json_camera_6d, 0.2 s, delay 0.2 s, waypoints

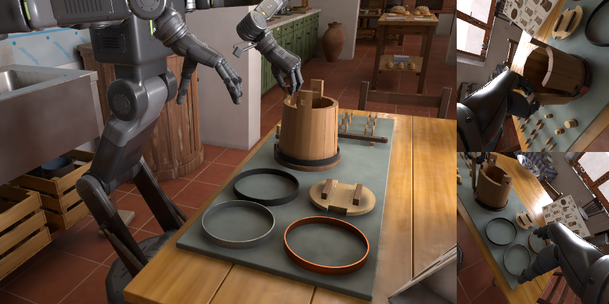R -44 -115 803, 2 91 41, 100 -6 8, 96, tips 15 -12 123, 21 106 124, 4 106 125, -13 107 122, -28 104 102. L 189 -196 1183, 27 73 63, -74 -26 62, 9, tips 15 -35 124, 23 -59 125, 6 -58 125, -10 -42 56, -22 -42 51. Base. Camera 1315, -2 -91 -41
{"right": {"position": [-0.044, -0.115, 0.803], "rotation": [-0.095, -0.410, 0.907, 0.995, -0.059, 0.077], "gripper": 0.096, "thumb": [0.015, -0.012, 0.123], "index": [0.021, 0.106, 0.124], "middle": [0.004, 0.106, 0.125], "ring": [-0.013, 0.107, 0.122], "little": [-0.028, 0.104, 0.102]}, "left": {"position": [0.189, -0.196, 1.183], "rotation": [-0.620, 0.631, -0.467, -0.737, -0.264, 0.623], "gripper": 0.009, "thumb": [0.015, -0.035, 0.124], "index": [0.023, -0.059, 0.125], "middle": [0.006, -0.058, 0.125], "ring": [-0.010, -0.042, 0.056], "little": [-0.022, -0.042, 0.051]}, "base": [0.000, 0.000, 0.000]}

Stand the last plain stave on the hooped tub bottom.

{"right": {"position": [-0.044, -0.115, 0.802], "rotation": [-0.085, -0.408, 0.909, 0.996, -0.056, 0.067], "gripper": 0.096, "thumb": [0.015, -0.012, 0.123], "index": [0.021, 0.106, 0.124], "middle": [0.004, 0.106, 0.125], "ring": [-0.013, 0.107, 0.122], "little": [-0.028, 0.104, 0.102]}, "left": {"position": [0.192, -0.188, 1.176], "rotation": [-0.636, 0.602, -0.483, -0.724, -0.249, 0.643], "gripper": 0.000, "thumb": [0.016, -0.048, 0.119], "index": [0.023, -0.052, 0.122], "middle": [0.006, -0.052, 0.123], "ring": [-0.011, -0.042, 0.056], "little": [-0.022, -0.042, 0.051]}, "base": [0.000, -0.001, 0.001]}
